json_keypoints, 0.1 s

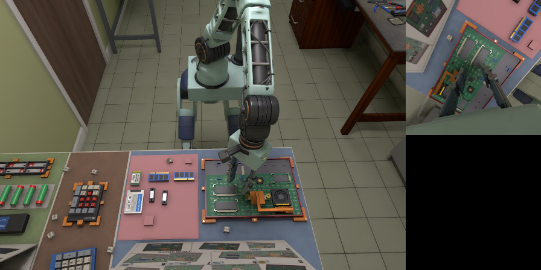R 558 58 924, 12 -9 -99, -69 -72 -2, 42. Base. Camera 922 -45 1648, -60 0 -80, 2 100 -2
{"arm": {"points": [543.4, 69.2, 1043.0, 579.7, 80.4, 925.1, 536.8, 35.8, 923.9]}, "base": [0.0, 0.0, 0.000]}

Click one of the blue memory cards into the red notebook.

{"arm": {"points": [512.0, 15.9, 1040.4, 558.8, 35.5, 925.1, 520.6, -31.1, 923.9]}, "base": [-0.1, 0.0, 0.000]}
